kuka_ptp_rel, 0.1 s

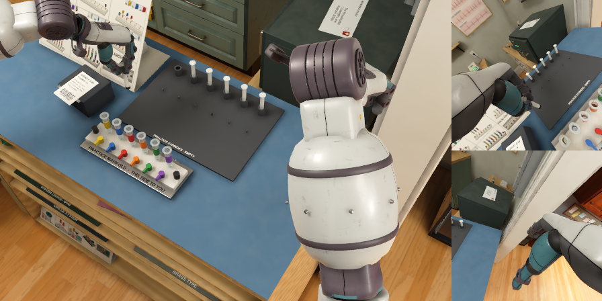R joints 114 31 -47 91 57 -109 42, 792 -155 492, 0 0 -100, 100 0 0, 119, tips 21 -14 152, 30 130 154, 6 130 155. L joints 134 83 -106 111 76 -60 30, 679 482 216, 1 0 -100, -100 4 -1, 0, tips 21 -46 153, 33 -63 154, 8 -69 154. Torso joints 473. Base. Camera 285 -440 1189, 36 44 -82, 76 -65 -2

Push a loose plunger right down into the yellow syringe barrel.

L: PTP_REL {A1 -0.28, A2 2.22, A3 0.83, A4 3.15, A5 -0.65, A6 -0.97, A7 0.88}
